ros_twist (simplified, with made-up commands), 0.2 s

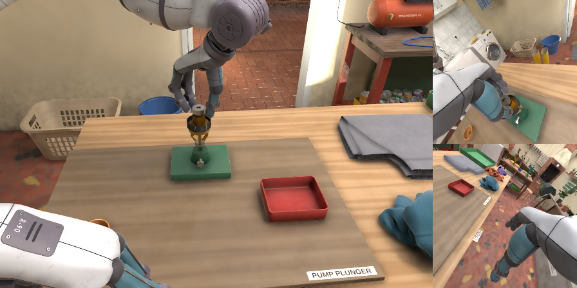R 684 -201 217, 0 0 -100, 100 0 0, 119, tips 21 -14 152, 30 130 154, 6 130 155. L 794 300 188, -1 0 -100, 80 -60 -1, 38, tips 22 -27 153, 34 -86 154, 9 -86 154. Camera 812 -402 581, 3 81 -58, 100 -3 0

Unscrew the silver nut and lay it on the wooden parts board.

right_twist: {linear: {x: 0.000, y: 0.001, z: 0.000}, angular: {x: 0.00, y: 0.00, z: 0.00}}
right_gripper: {position: 0.119}
right_thumb: {thumb_x: 0.000, thumb_y: 0.000, thumb_z: 0.000}
right_index: {index_x: 0.000, index_y: 0.000, index_z: 0.000}
right_middle: {middle_x: 0.000, middle_y: 0.000, middle_z: 0.000}
left_twist: {linear: {x: 0.000, y: 0.001, z: 0.000}, angular: {x: 0.00, y: 0.00, z: -0.96}}
left_gripper: {position: 0.037}
left_thumb: {thumb_x: 0.000, thumb_y: -0.005, thumb_z: 0.000}
left_index: {index_x: 0.000, index_y: 0.000, index_z: 0.000}
left_middle: {middle_x: 0.000, middle_y: 0.000, middle_z: 0.000}
